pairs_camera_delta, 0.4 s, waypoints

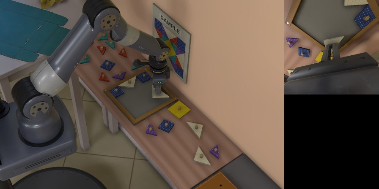R 64 -19 1913, 2 66 76, -8 -75 65, 9. Base. Camera 1496, -1 -65 -76

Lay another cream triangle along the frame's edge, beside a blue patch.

position x=-8 y=-41 z=+46 rotation rx=+0.4 ry=+1.7 rz=+1.7 grip=-9
